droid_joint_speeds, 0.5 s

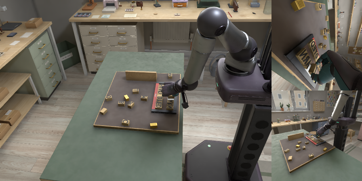R joints -51 53 -23 133 69 -29 -48, 377 -3 74, -10 -65 -76, 99 1 -14, 19, tips 15 23 125, 15 69 125, 6 45 62, -10 43 56, -22 42 51. Torso joints 779. Base. Camera 336 1000 901, 18 -77 -62, -98 -18 -7

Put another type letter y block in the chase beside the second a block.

[0.01, 0.02, 0.01, -0.01, -0.01, -0.01, 0.02, 0.97, 0.000, 0.000, 0.000, 0.000, 0.000, 0.000, 0.000, 0.000, 0.000, 0.000, 0.000, 0.000, 0.000, 0.000, 0.000, 0.000, 0.000, 0.000, 0.000]
